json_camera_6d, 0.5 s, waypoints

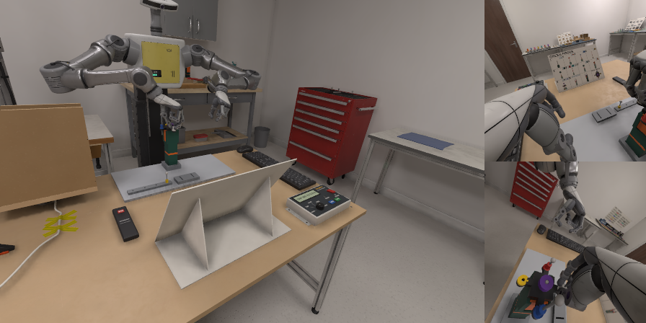R -308 -158 1054, -7 90 42, 95 -6 29, 1, tips 17 42 132, 26 59 134, 6 60 135, -11 45 62. L -140 -209 1174, -41 90 14, -60 -38 70, 20, tips 15 -25 122, 17 -76 124, 7 -47 80, -11 -43 71. Base. Camera 557, 10 -90 -42
{"right": {"position": [-0.308, -0.158, 1.054], "rotation": [-0.292, -0.422, 0.859, 0.954, -0.062, 0.293], "gripper": 0.001, "thumb": [0.017, 0.042, 0.132], "index": [0.026, 0.059, 0.134], "middle": [0.006, 0.060, 0.135], "ring": [-0.011, 0.045, 0.062]}, "left": {"position": [-0.140, -0.209, 1.174], "rotation": [-0.687, -0.201, -0.698, -0.600, -0.384, 0.702], "gripper": 0.020, "thumb": [0.015, -0.025, 0.122], "index": [0.017, -0.076, 0.124], "middle": [0.007, -0.047, 0.080], "ring": [-0.011, -0.043, 0.071]}, "base": [0.000, 0.000, 0.000]}

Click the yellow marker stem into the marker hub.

{"right": {"position": [-0.307, -0.166, 1.044], "rotation": [-0.292, -0.423, 0.858, 0.954, -0.060, 0.295], "gripper": 0.023, "thumb": [0.015, 0.031, 0.134], "index": [0.026, 0.070, 0.135], "middle": [0.007, 0.070, 0.135], "ring": [-0.011, 0.043, 0.071]}, "left": {"position": [-0.140, -0.208, 1.174], "rotation": [-0.688, -0.203, -0.697, -0.597, -0.386, 0.703], "gripper": 0.021, "thumb": [0.016, -0.024, 0.122], "index": [0.017, -0.077, 0.123], "middle": [0.007, -0.047, 0.079], "ring": [-0.010, -0.044, 0.071]}, "base": [0.000, 0.000, 0.000]}
